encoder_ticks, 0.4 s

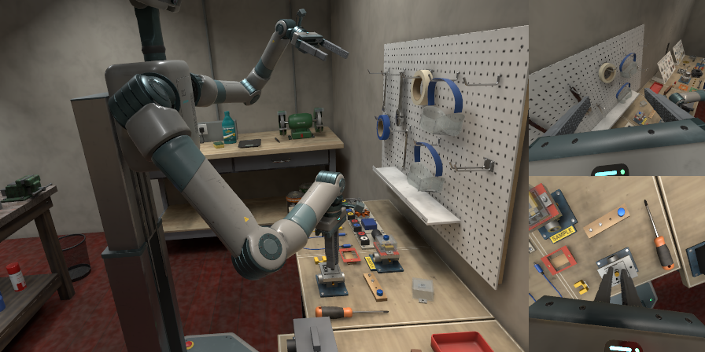R joints 34 20 -53 100 -142 103 89, 524 -103 88, 1 -1 -100, -55 -83 1, 18. L joints 65 63 -22 112 -84 73 0, 625 313 693, 63 -63 -46, -71 -71 0, 128. Torso joints 862. Base. Camera 364 -1041 700, -3 95 -32, 100 0 -9
2429,2280,1440,3186,438,3225,3061,18,2791,2760,1796,3320,1096,2884,2051,128,862,0,0,2048

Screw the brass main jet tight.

2542,2341,1269,3186,557,3117,2454,18,2791,2760,1796,3320,1096,2884,2050,128,862,0,0,2048
